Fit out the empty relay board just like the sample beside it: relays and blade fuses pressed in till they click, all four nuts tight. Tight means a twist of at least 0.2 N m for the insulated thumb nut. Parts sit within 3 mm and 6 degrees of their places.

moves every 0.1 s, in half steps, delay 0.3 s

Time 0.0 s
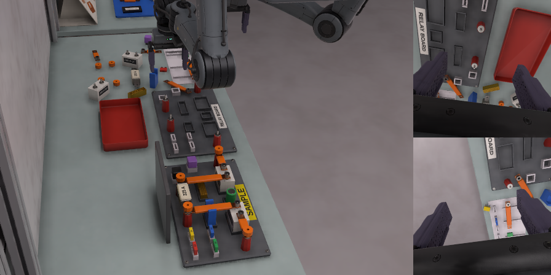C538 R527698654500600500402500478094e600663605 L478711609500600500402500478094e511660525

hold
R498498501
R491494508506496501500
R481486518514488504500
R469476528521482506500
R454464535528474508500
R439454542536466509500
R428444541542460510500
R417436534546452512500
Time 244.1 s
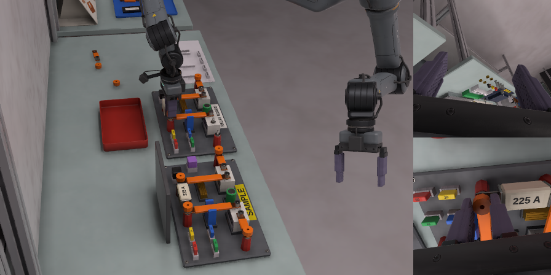C538 R480752606500600500478500598026e454649666 L607717488507586449582466454094e649698588

R500500500500604498500
R500500500500602500500
R500500500500602500500e505514507
R500500500500602500500
R500500500500604500500
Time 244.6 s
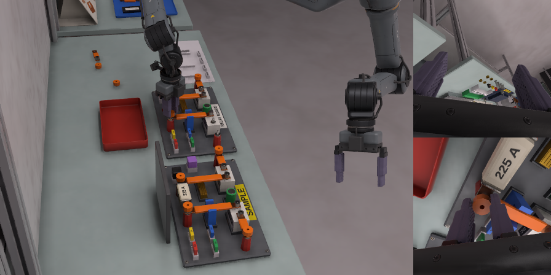C538 R480752606500600500576500565026e457656670 L607717488507586449582466454094e649698589

R500500500500604500500e504508503
R500500500500602500500e500496498
R500498500500602500500
R500498500500602500500
R500498500500602500500
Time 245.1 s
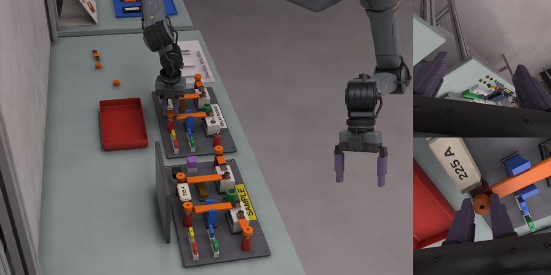C538 R480752606500600500598500482026e458659671 L607717488507586449582466454094e649698588

R500498500500580500500e504510503
R500498500500538500500
hold
hold
R500498500500500500500
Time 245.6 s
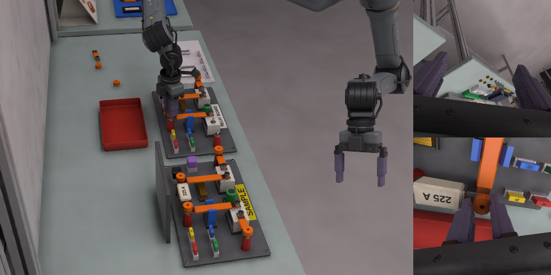C538 R480752606500600500553500415025e459661672 L607717488507586449582466454094e649698589

hold
R500498500500500500510
R500498500500500500505
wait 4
R500502500500476500500
R500500500500436500500
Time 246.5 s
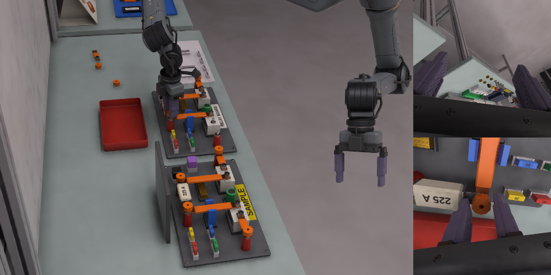C538 R480752606500600500552500414030e459661672 L607717488507586449582466454094e649698588

R500500500500408500500
R500500500500398500500
R500500502500396500500e491478489
R500500500500396500500
R500500500500398500500
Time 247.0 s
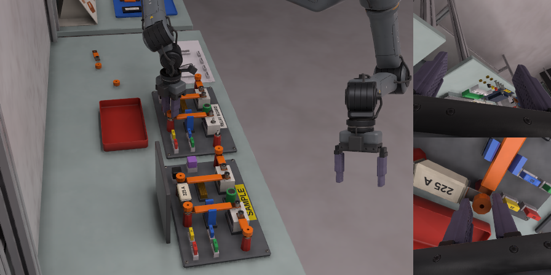C538 R480752606500600500582500443030e458660672 L607717488507586449582466454094e649698589

R502500500500398500500
R500500500500396500500
R500500500500398500500e490476487
R500498500500398500500
R498498500500398500500
